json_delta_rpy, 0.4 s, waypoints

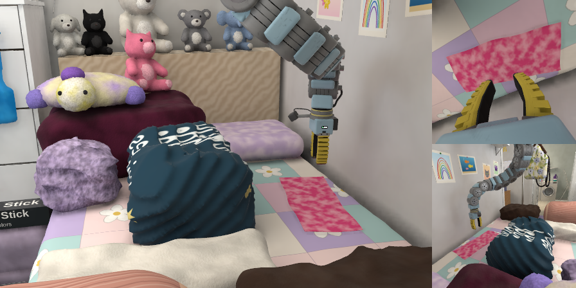R 433 197 141, -1 0 -100, 18 98 0, 41. Base. Camera -130 -946 578, 20 93 -30, 98 -21 -1

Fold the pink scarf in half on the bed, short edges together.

{"arm": {"position": {"x": -0.4, "y": 0.1, "z": -13.3}, "rotation": {"roll": -0.1, "pitch": -0.5, "yaw": 0.3}, "grip": 0.43}}
